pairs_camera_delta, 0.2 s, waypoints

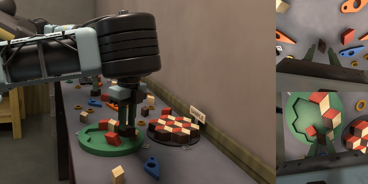R -33 96 806, -5 95 30, 68 -19 71, 26. L -194 -22 1251, -5 95 30, 9 31 -95, 43. Base. Camera 401, 5 -95 -30

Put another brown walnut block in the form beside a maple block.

R: position x=+1 y=+8 z=+4 grip=-4 | L: position x=+0 y=+4 z=+1
